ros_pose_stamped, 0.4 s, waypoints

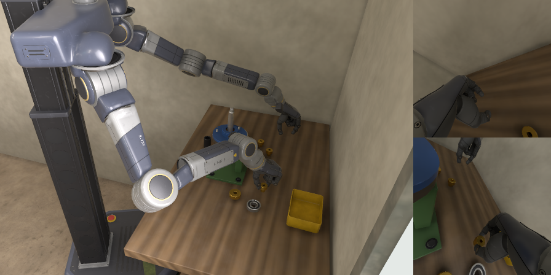R 555 -191 49, 0 0 -100, 96 29 0, 10, tips 15 29 124, 15 63 126, 7 45 62, -10 42 56, -22 42 51. L 719 73 78, 0 0 -100, -100 0 0, 21, tips 15 -21 124, 15 -73 126, 6 -43 74, -10 -40 66, -21 -39 59. Base. Camera 248 -970 821, 11 81 -58, 99 -12 2
right_pose: {position: {x: 0.5546, y: -0.1915, z: 0.0491}, orientation: {x: -0.596, y: -0.803, z: 0.001, w: 0.000}}
right_gripper: {position: 0.0101}
right_thumb: {thumb_x: 0.0155, thumb_y: 0.0289, thumb_z: 0.1239}
right_index: {index_x: 0.0152, index_y: 0.0626, index_z: 0.1257}
right_middle: {middle_x: 0.0066, middle_y: 0.0454, middle_z: 0.0622}
right_ring: {ring_x: -0.0099, ring_y: 0.0425, ring_z: 0.0561}
right_little: {little_x: -0.0218, little_y: 0.0419, little_z: 0.0506}
left_pose: {position: {x: 0.7194, y: 0.0729, z: 0.0780}, orientation: {x: -0.708, y: 0.707, z: 0.000, w: 0.000}}
left_gripper: {position: 0.0213}
left_thumb: {thumb_x: 0.0148, thumb_y: -0.0215, thumb_z: 0.1241}
left_index: {index_x: 0.0152, index_y: -0.0726, index_z: 0.1257}
left_middle: {middle_x: 0.0063, middle_y: -0.0430, middle_z: 0.0737}
left_ring: {ring_x: -0.0102, ring_y: -0.0400, ring_z: 0.0663}
left_little: {little_x: -0.0211, little_y: -0.0392, little_z: 0.0591}
base: {forward: 0.0000, left: 0.0000, turn_left: 0.000}

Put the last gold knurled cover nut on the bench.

right_pose: {position: {x: 0.5581, y: -0.1959, z: 0.0411}, orientation: {x: -0.606, y: -0.795, z: 0.001, w: 0.001}}
right_gripper: {position: 0.0000}
right_thumb: {thumb_x: 0.0162, thumb_y: 0.0420, thumb_z: 0.1209}
right_index: {index_x: 0.0172, index_y: 0.0481, index_z: 0.1213}
right_middle: {middle_x: 0.0066, middle_y: 0.0454, middle_z: 0.0621}
right_ring: {ring_x: -0.0100, ring_y: 0.0427, ring_z: 0.0561}
right_little: {little_x: -0.0211, little_y: 0.0410, little_z: 0.0511}
left_pose: {position: {x: 0.7195, y: 0.0733, z: 0.0778}, orientation: {x: -0.702, y: 0.712, z: -0.002, w: -0.001}}
left_gripper: {position: 0.0215}
left_thumb: {thumb_x: 0.0149, thumb_y: -0.0207, thumb_z: 0.1241}
left_index: {index_x: 0.0151, index_y: -0.0725, index_z: 0.1257}
left_middle: {middle_x: 0.0066, middle_y: -0.0435, middle_z: 0.0741}
left_ring: {ring_x: -0.0103, ring_y: -0.0399, ring_z: 0.0663}
left_little: {little_x: -0.0207, little_y: -0.0392, little_z: 0.0592}
base: {forward: 0.0000, left: -0.0001, turn_left: 0.000}
